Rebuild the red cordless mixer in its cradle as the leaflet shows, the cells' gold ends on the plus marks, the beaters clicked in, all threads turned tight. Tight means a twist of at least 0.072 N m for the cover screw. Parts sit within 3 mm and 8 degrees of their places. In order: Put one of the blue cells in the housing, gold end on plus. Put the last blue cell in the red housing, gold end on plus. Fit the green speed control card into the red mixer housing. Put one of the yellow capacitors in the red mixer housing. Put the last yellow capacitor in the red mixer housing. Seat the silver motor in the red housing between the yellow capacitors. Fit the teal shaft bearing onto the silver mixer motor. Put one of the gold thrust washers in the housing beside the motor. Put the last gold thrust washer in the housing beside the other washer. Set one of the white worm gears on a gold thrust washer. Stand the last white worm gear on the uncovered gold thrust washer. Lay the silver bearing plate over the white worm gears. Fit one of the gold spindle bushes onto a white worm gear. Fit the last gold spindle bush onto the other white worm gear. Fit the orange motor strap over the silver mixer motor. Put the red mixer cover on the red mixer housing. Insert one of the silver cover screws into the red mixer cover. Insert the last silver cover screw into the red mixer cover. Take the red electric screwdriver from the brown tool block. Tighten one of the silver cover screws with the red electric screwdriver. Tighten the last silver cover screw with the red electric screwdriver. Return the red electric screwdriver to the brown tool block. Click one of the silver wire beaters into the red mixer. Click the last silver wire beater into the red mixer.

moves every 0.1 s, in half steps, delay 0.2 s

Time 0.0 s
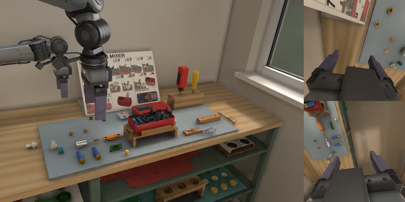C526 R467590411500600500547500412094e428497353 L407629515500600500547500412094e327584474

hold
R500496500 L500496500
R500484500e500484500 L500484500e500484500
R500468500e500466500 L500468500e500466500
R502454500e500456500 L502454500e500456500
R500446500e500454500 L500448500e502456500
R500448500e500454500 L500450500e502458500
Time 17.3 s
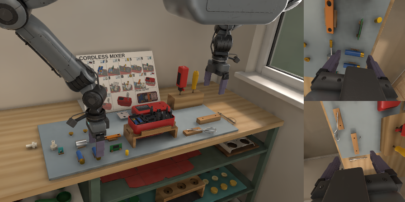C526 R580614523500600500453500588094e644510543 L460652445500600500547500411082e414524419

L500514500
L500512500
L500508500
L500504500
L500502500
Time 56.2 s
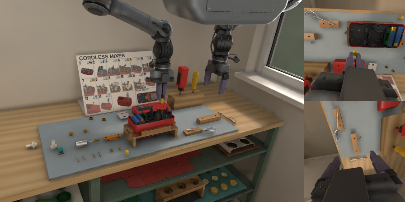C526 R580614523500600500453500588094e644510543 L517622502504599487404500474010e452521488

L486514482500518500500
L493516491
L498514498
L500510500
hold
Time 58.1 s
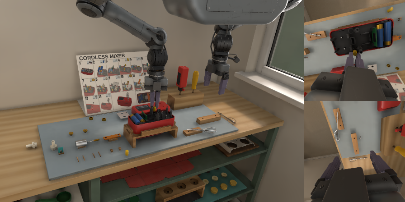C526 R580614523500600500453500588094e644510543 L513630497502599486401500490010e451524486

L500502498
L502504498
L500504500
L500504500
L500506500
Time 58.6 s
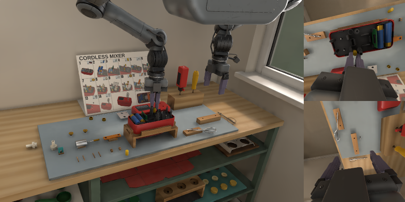C526 R580614523500600500453500588094e644510543 L513631496502599486401500490010e451525486

L500506500
L500506500
hold
hold
hold
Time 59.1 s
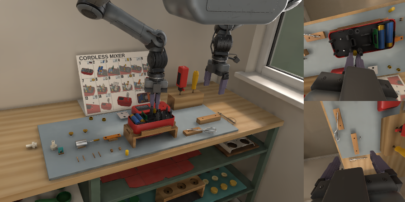C526 R580614523500600500453500588094e644510543 L513632496502599486401501490010e451525486

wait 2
L500502500
hold
L500502500
L500502500500502500510
L500502500500502500505
hold
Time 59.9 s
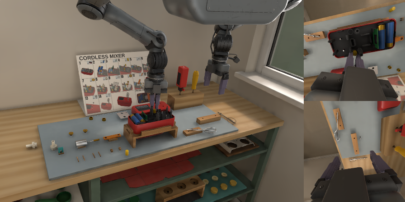C526 R580614523500600500453500588094e644510543 L513632496502599486401500490010e452525486

hold
hold
hold
L500500500
L502490504
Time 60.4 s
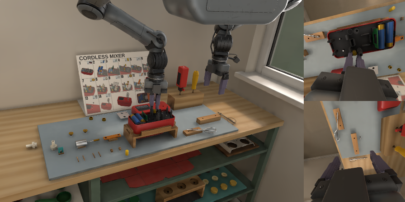C526 R580614523500600500453500588094e644510543 L513632496502599486400500490014e452525486

L501474508500498500500
L501454512502494500500
L495442510502490500511
L489440493504480500500e466466497
L483444472508468503500
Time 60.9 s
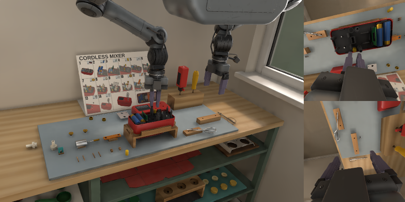C526 R580614523500600500453500588094e644510543 L512625498502599487401500488015e449521487

L475456449510460503500
L471470431510456503500
L468488420510454505500
L468502416509454507500
L468516416507456507500
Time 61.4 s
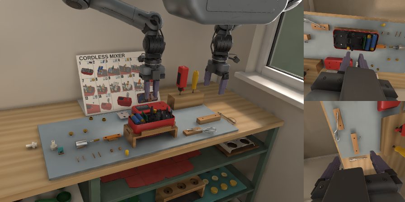C526 R580614523500600500453500588094e644510543 L506613486502600496411500455026e435518478

L468526416507456507500
L470536419507458507500
L472546421505460509500
L473560427505462509500
L476570433505466507500e492536443
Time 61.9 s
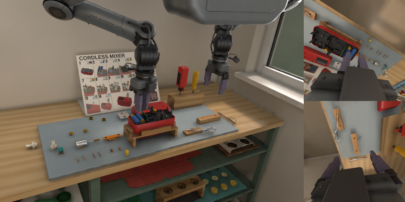C526 R580614523500600500453500588094e644510543 L497620463496600504437500422026e429528464

L481574448503470506500e493534445
L485574464503476506500e496534443
L490566477502484504500e502526462
L493552487502490502500e505516486
L500536500e507510495
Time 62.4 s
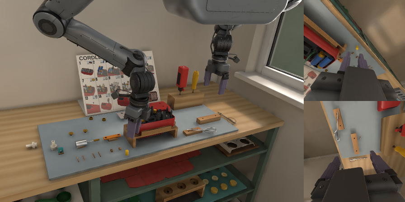C526 R580614523500600500453500588094e644510543 L492639449488599505462500408026e428538449

L502522500500498500500e503508490
L500510500
hold
hold
hold
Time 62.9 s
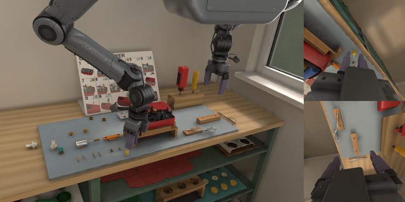C526 R580614523500600500453500588094e644510543 L492647448487599505465500406026e429540448

hold
L500506500
L498514500
L498520498
L498520500e501506492
L498520500e500508484
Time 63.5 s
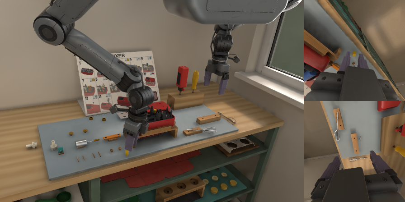C526 R580614523500600500453500588094e644510543 L491649448487599505465500406026e430540449

L498520500e501508488
L500518500
L500516500
L500512500
L500508500e499504488
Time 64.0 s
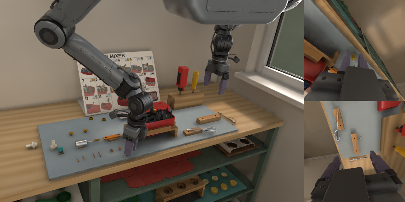C526 R580614523500600500453500588094e644510543 L491654448487599505465500406026e431542446

hold
hold
hold
L500500500500500500480
hold
hold
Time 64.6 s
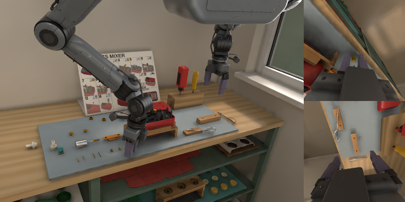C526 R580614523500600500453500588094e644510543 L491655448487599505465500406026e431543445

hold
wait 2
L500498500
L500488500
L502472502
L505454507
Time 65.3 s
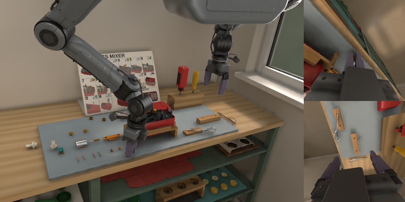C526 R580614523500600500453500588094e644510543 L491655448487599505465500406010e431543445

L513440511
L524430520
L531422529500500500500e522524500
L531430531500502500500e537526536
L531442533500506500500e546516567
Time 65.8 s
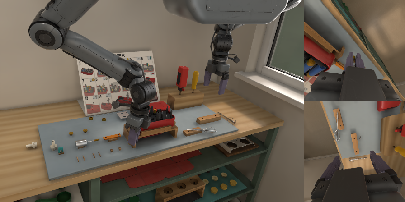C526 R580614523500600500453500588094e644510543 L495639451488599505465500406010e430543441

L531452529500506502500e550482622
L531450531500508502500e560444665
L538440544498512502500e579416679
L547432549498516502500e595404660
L553438553498520504500e598402628
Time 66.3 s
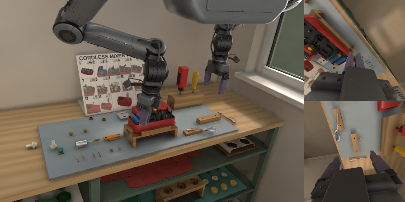C526 R580614523500600500453500588094e644510543 L504623460489599507459502409010e445535475

L553454553498522502500e589404595
L551478549498522500500e565440555
L544504541500520500500e536488520
L533532529500516500500
L522550522500512500500
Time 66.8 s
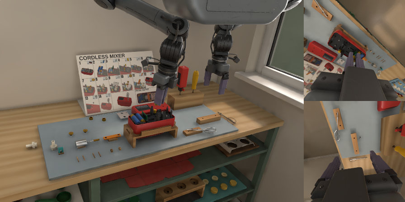C526 R580614523500600500453500588094e644510543 L518612474489599508443500418010e465517496

L513556513500508500500
L506550505502506498500
L502534500
L500520500
hold
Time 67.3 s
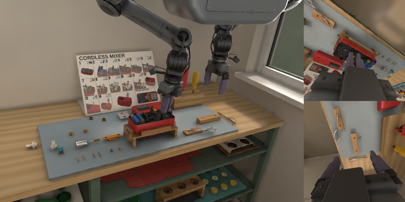C526 R580614523500600500453500588094e644510543 L523624478489599509435500424010e467524494

L498502500
hold
hold
hold
hold
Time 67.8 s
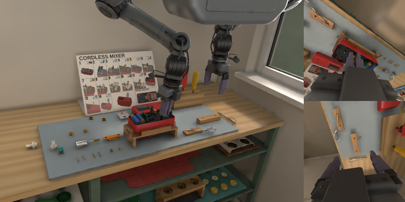C526 R580614523500600500453500588094e644510543 L522626478490599509435501424010e467524493

hold
L504506498
L506510497
L504512496
L502514498
L502512500
L500508500
L498504502
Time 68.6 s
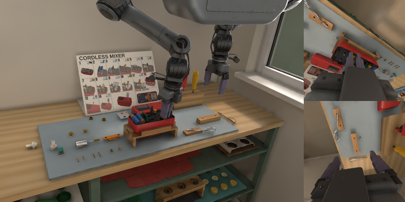C526 R580614523500600500453500588094e644510543 L523629477490599509435500424010e468526492

L496504504
hold
L498502500
L500504500
L500506500
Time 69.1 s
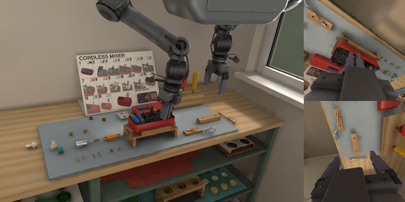C526 R580614523500600500453500588094e644510543 L523630478490599509435501424010e467527492

L500506500
L500506500
L502506500
L502506500
hold
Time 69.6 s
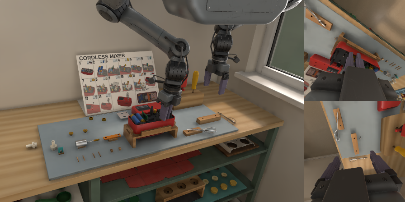C526 R580614523500600500453500588094e644510543 L523632478490599510435501424010e467527492

L502504500498500500500
hold
hold
L502506500
L502508500
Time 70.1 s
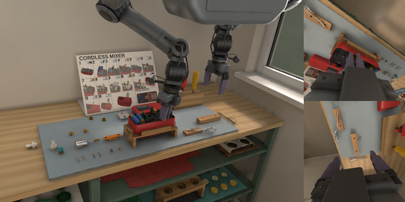C526 R580614523500600500453500588094e644510543 L523632478490599509435500424010e467527492

hold
L502502500
hold
hold
hold
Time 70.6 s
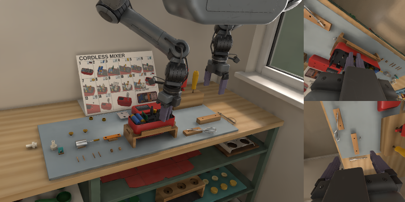C526 R580614523500600500453500588094e644510543 L523633478490599509435500424010e468528491

L502500500500500500510
L502500500500500500505
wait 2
L508494505
L510482503
L510464497500496498500
